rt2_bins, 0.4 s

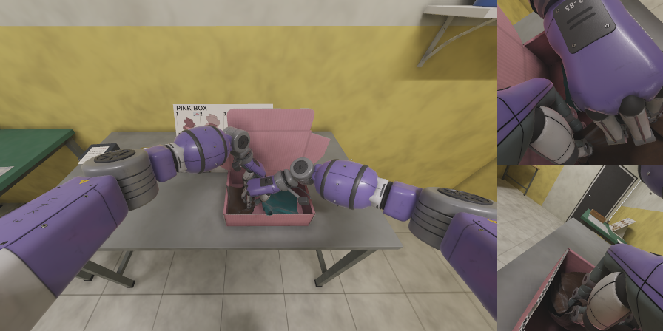R 461 -5 64, -1 32 -95, -1 95 32, 0, tips 13 37 124, 22 49 125, 4 50 127, -13 48 122. L 542 -4 63, -6 30 -95, -17 94 30, 0, tips 17 -37 124, 21 -50 126, 4 -46 125, -12 -47 122. Base. Head 0 45. Camera 138 0 580, 71 0 -71, 0 -100 0

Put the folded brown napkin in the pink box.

0 128 99 108 145 128 128 255 125 111 139 130 142 135 127 139 131 128 134 128 129 99 108 144 131 128 255 126 144 138 130 112 136 127 116 131 127 122 128 128 128 128 128 128
